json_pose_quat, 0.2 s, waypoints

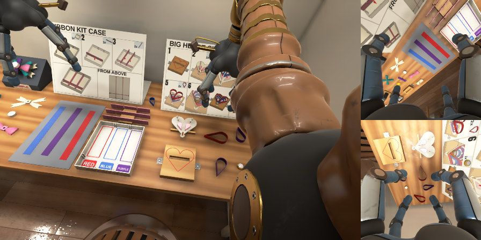R 514 -227 220, 0 0 -100, 67 -75 0, 90, tips 0 -60 179, 49 0 179, 0 49 179, -49 0 179. L 480 341 258, 0 0 -100, 0 -100 0, 195, tips 0 110 179, 110 0 179, 0 -110 179, -110 0 179. Camera 67 -150 569, 67 7 -74, 19 -98 8
{"right": {"position": [0.514, -0.227, 0.220], "rotation": [0.002, 0.934, 0.356, -0.002], "gripper": 0.090, "thumb": [0.000, -0.060, 0.179], "index": [0.049, 0.000, 0.179], "middle": [0.000, 0.049, 0.179], "ring": [-0.049, 0.000, 0.179]}, "left": {"position": [0.480, 0.341, 0.258], "rotation": [0.000, 1.000, 0.000, -0.001], "gripper": 0.195, "thumb": [0.000, 0.110, 0.179], "index": [0.110, 0.000, 0.179], "middle": [0.000, -0.110, 0.179], "ring": [-0.110, 0.000, 0.179]}}

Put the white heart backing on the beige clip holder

{"right": {"position": [0.505, -0.178, 0.200], "rotation": [0.000, 0.999, 0.046, -0.003], "gripper": 0.052, "thumb": [0.000, -0.039, 0.178], "index": [0.029, 0.000, 0.178], "middle": [0.000, 0.029, 0.178], "ring": [-0.029, 0.000, 0.178]}, "left": {"position": [0.481, 0.342, 0.259], "rotation": [0.000, 1.000, 0.000, 0.000]}}
